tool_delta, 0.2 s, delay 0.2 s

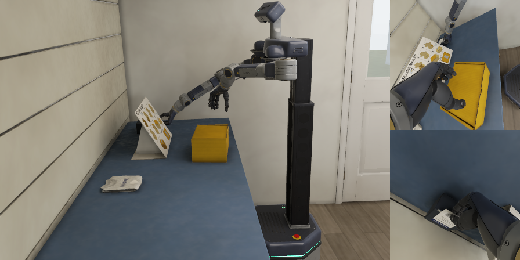R -284 651 2461, -100 9 1, 9 100 0, 0, tips 16 44 122, 20 54 124, 5 55 124, -12 53 121, -28 54 109. L 118 466 1950, 0 100 0, 56 0 -83, 70, tips 15 -4 124, 21 -90 125, 4 -90 125, -13 -90 122, -28 -91 109. Base. Camera 728, -1 29 96, 100 4 0

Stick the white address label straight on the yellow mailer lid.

R500492492500500500500t503521490i500488495m500495498r500499500l500499500 L500500500500500500501t500501500i500499500m500500500r500500500l500500500 B500500500
